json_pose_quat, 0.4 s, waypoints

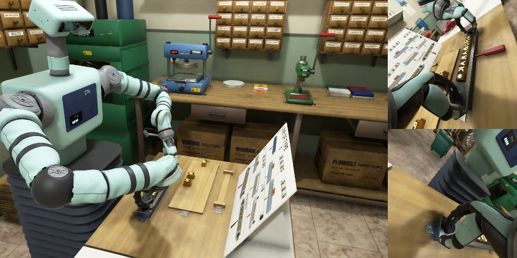R 378 -137 38, 1 1 -100, -89 46 0, 36, tips 13 15 104, 20 63 105, 5 64 105. L 373 129 37, -2 1 -100, -74 67 2, 36, tips 13 -15 104, 20 -64 106, 5 -63 106. Base. Camera 705 -784 631, -23 89 -40, 97 25 1
{"right": {"position": [0.378, -0.137, 0.038], "rotation": [0.005, -0.522, 0.853, 0.003], "gripper": 0.036, "thumb": [0.013, 0.015, 0.104], "index": [0.020, 0.063, 0.105], "middle": [0.005, 0.064, 0.105]}, "left": {"position": [0.373, 0.129, 0.037], "rotation": [0.005, 0.407, -0.913, -0.007], "gripper": 0.036, "thumb": [0.013, -0.015, 0.104], "index": [0.020, -0.064, 0.106], "middle": [0.005, -0.063, 0.106]}, "base": [0.000, 0.000, 0.000]}

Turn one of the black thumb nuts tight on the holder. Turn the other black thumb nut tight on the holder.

{"right": {"position": [0.379, -0.133, 0.039], "rotation": [0.001, -0.848, 0.530, 0.000]}, "left": {"position": [0.373, 0.125, 0.039], "rotation": [0.001, 0.775, -0.632, -0.002]}, "base": [0.000, 0.000, 0.001]}
